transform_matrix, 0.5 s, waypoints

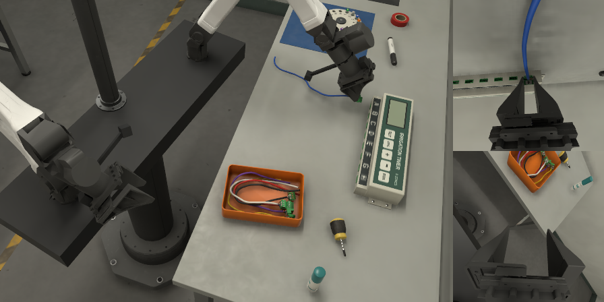R 258 -228 133, 60 28 -75, 75 -52 41, 75. L 557 403 43, 67 15 -73, -22 98 -1, 19. Camera 663 -585 966, -29 53 -80, 86 50 2
right matrix: 0.273 0.750 0.602 0.258 0.808 -0.519 0.281 -0.228 0.523 0.410 -0.748 0.133; gripper: 0.075
left matrix: -0.706 -0.222 0.672 0.557 -0.165 0.975 0.148 0.403 -0.689 -0.006 -0.725 0.043; gripper: 0.019

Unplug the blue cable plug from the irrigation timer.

right matrix: 0.271 0.751 0.602 0.258 0.808 -0.517 0.282 -0.228 0.523 0.410 -0.747 0.133
left matrix: -0.552 -0.053 0.832 0.561 -0.056 0.998 0.026 0.381 -0.832 -0.033 -0.554 0.236; gripper: 0.009
